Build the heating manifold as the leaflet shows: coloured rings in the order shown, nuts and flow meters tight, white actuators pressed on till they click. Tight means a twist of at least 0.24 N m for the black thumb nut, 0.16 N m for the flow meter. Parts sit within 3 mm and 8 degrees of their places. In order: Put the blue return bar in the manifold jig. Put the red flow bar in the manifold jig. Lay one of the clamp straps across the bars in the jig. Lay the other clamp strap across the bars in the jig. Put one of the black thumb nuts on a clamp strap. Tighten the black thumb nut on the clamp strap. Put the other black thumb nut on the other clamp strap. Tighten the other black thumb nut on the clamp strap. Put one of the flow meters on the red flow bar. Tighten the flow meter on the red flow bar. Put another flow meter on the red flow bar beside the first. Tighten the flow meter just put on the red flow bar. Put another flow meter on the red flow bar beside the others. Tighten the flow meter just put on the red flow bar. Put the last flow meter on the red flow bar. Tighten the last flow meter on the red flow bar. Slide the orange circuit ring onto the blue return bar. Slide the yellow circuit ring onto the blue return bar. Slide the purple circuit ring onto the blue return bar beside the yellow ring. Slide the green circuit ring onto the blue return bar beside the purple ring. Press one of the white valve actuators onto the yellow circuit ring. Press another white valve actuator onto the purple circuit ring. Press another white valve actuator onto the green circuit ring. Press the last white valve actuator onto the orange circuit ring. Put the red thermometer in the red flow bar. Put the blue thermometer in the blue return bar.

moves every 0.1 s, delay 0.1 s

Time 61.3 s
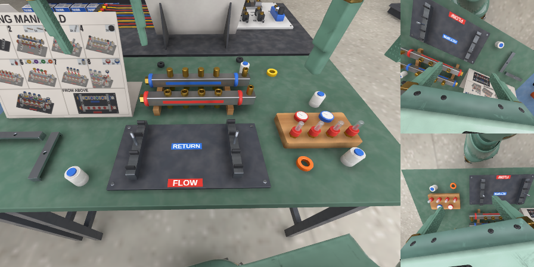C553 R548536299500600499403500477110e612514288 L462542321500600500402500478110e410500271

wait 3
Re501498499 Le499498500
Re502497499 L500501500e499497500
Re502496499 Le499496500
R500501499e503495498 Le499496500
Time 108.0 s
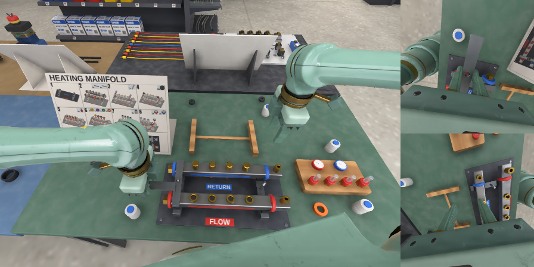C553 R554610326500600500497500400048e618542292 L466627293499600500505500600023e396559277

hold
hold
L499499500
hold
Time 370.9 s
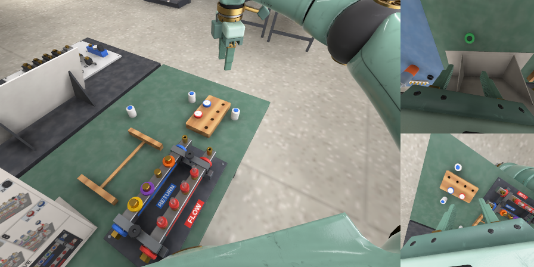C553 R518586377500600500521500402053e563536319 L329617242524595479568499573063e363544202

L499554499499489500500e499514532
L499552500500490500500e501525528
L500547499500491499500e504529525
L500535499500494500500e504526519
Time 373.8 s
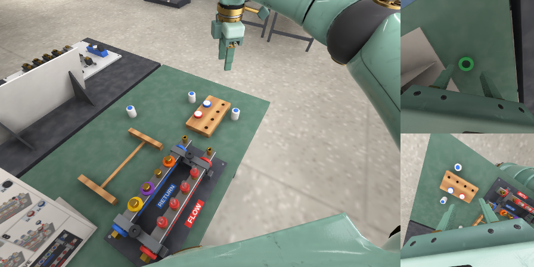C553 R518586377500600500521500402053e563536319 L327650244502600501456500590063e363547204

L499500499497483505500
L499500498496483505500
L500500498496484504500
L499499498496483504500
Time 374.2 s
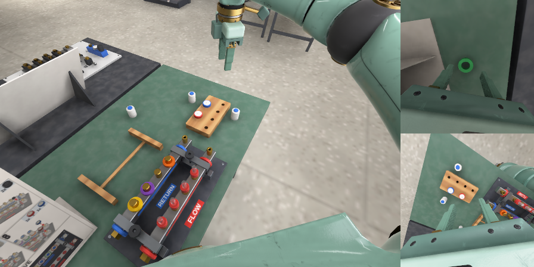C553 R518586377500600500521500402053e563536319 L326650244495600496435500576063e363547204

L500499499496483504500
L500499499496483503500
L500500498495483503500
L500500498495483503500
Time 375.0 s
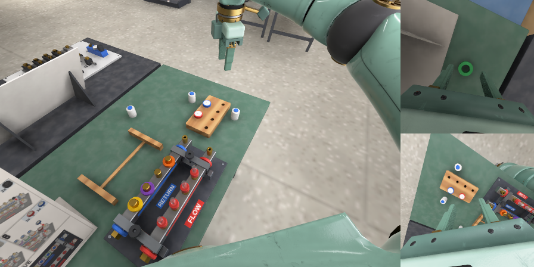C553 R518586377500600500521500402053e563536319 L326650242492597479407500536063e363549209

L501499499494484501500
L501499499495484501500
L501500499495486501500
L502501500496489500500
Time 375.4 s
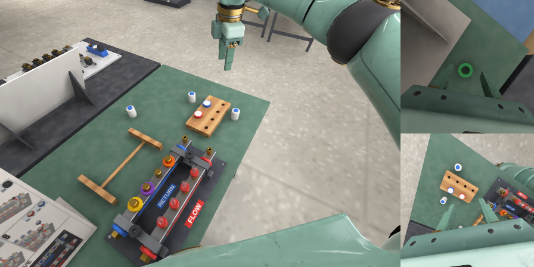C553 R518586377500600500521500402053e563536319 L327650242497595469401500511063e363552213

L502500500498494500500
L501500501
hold
hold
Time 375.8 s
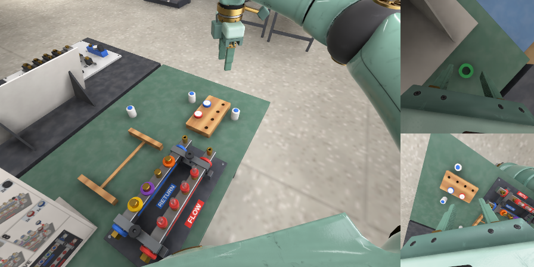C553 R518586377500600500521500402053e563536319 L327650242500594466400500501063e363553216

hold
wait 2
L500511499
L500522498
L500522499
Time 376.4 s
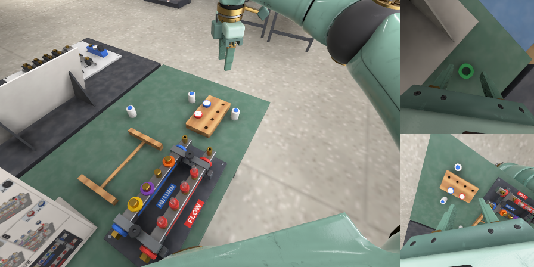C553 R518586377500600500521500402053e563536320 L327654242500594466400500501063e363554217

L500516500
L500509500
L500505500500500501460
L500501500500500501460
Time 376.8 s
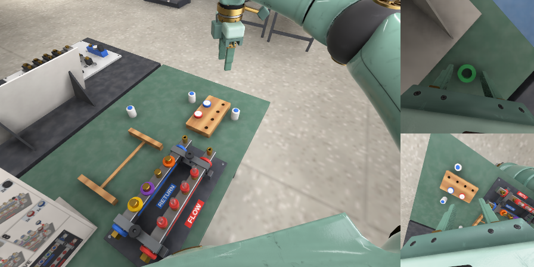C553 R518586377500600500521500402053e563536319 L327660242500594466400500501063e364559221

L500499500500500500460
L500498499500500500490
L500499499500500500490
L500500500500500500490
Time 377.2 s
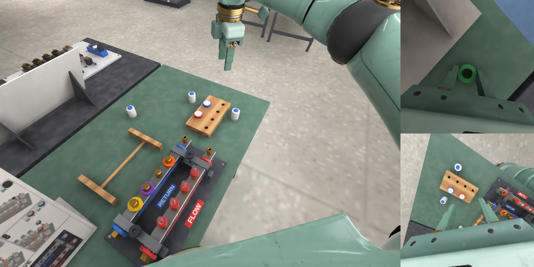C553 R518586377500600500521500402053e564536319 L327660242500594466400500501041e365560222

L501500500
hold
hold
L500488500
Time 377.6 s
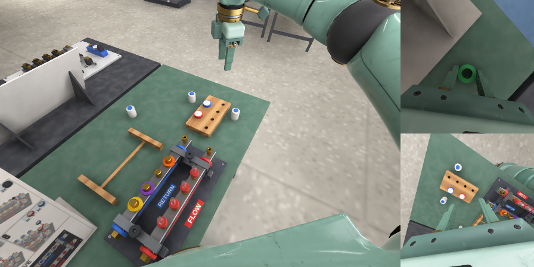C553 R518586377500600500521500402053e563536319 L327660242500594466400500501041e365560222

L500475500
L500461499
L501451499
L501445499
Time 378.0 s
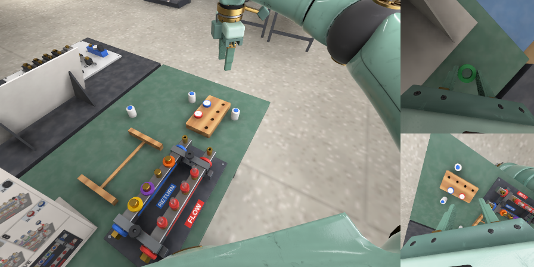C553 R518586377500600500521500402053e564536319 L327648242499594466400499501041e363554216

L501444500
L500443500
L500444500
L500444500
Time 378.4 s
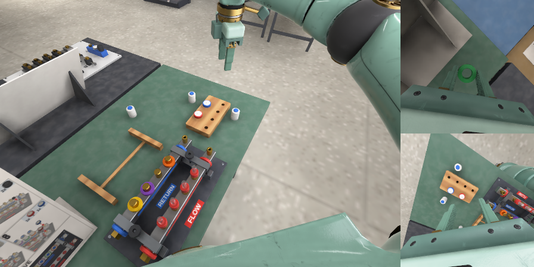C553 R518586377500600500521500402053e563536319 L327624242499594466400499501041e363544204

L501444500
L504445501
L510446503e500498493
L522454508e500499496
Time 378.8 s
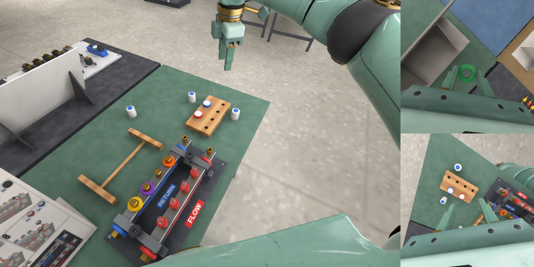C553 R518586377500600500521500402053e563536319 L328600243499594466400499501041e364540198

L535465513e500499499
L545478517e499499502
L550491519
L553498521
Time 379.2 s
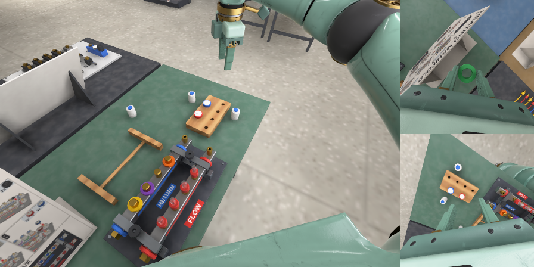C553 R518585377500600500521500402053e563536319 L344587248498594466400499502041e364540196

L554500521
L554500521
L555500521
L554501520
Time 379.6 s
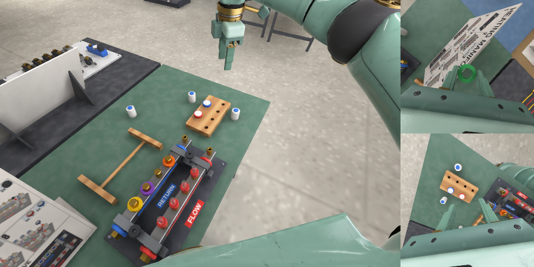C553 R518585377500600500521500402053e563536319 L366586257498594466400499502041e363540202

L554501520
L554500520e498501536
L555500520e499495538
L555500521501499498500e503493542
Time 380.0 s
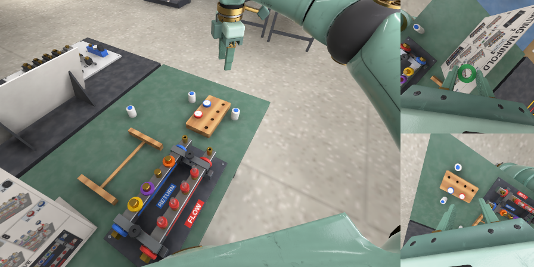C553 R518586377500600500521500402053e564536319 L389587265498594465400499502041e362542215

L554500521
L554500520
L554500520500500499500
L554500520
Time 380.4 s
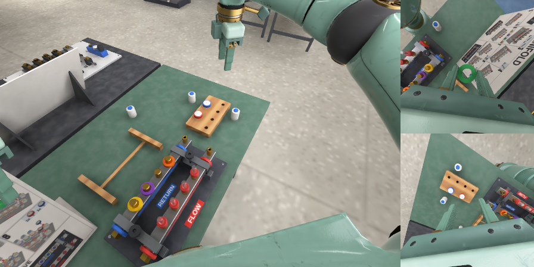C553 R518586377500600500521500402053e563536319 L411587273499594466400499501041e364540234

L555500520
L555500520
L555500520
L554500520e534503546
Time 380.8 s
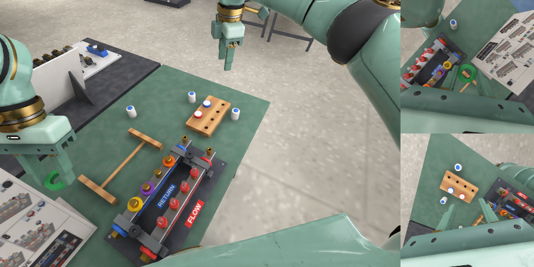C553 R518586377500600500521500402053e563536319 L434587282499594465400499501041e374538256

L554500520e536504542
L555500519e541503540
L555499519e545501537
L554500519e545501532
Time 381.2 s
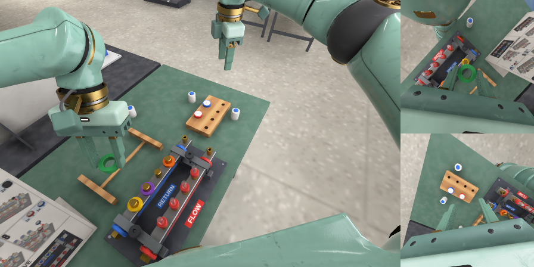C553 R518586377500600500521500402053e563536319 L456587290499594465400499501041e390539274

L554500520e549502529
L555501520
L554505519
L550516517e548515516
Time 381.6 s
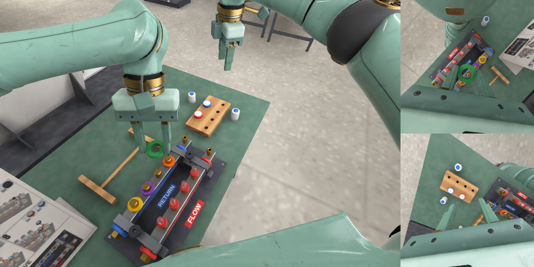C553 R518586377500600500521500402053e563536319 L479587299499594465400499501041e410539287

L543528515e544529511
L530542510e530538504
L516550505e517542498
L507555501
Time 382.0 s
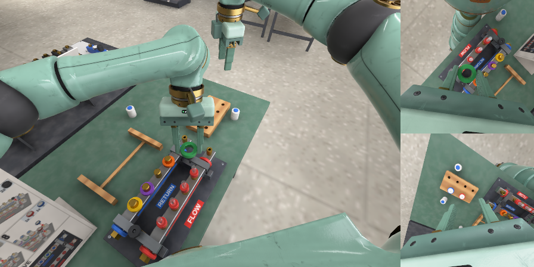C553 R518586377500600500521500402053e563536319 L494601304499594465400499501041e428548291

L503555499
L501548498
L501538498
L501522498
